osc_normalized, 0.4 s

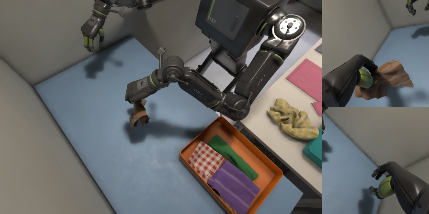R 540 -334 216, 15 4 -99, 96 25 15, 29, tips 15 25 124, 24 69 126, 6 69 125, -10 40 66, -22 39 60. L 563 5 221, 8 -5 -100, -84 53 -10, 0, tips 16 -42 121, 23 -57 125, 5 -56 125, -11 -42 56, -22 -42 51. Base. Camera 745 315 830, -34 -32 -88, -76 65 5

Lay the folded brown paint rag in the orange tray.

[0.000, 0.000, 0.000, 0.000, 0.000, 0.000, 0.39, 0.000, 0.000, 0.000, 0.000, 0.000, 0.000, 0.000, 0.000, 0.000, 0.000, 0.000, 0.000, 0.000, 0.000, 0.000, 0.082, 0.240, 0.003, 0.005, 0.007, 0.105, 1.00, 0.000, 0.000, 0.000, 0.000, 0.000, 0.000, 0.000, 0.000, 0.000, 0.000, 0.000, 0.000, 0.000, 0.000, 0.000, 0.000, 0.000, 0.000]
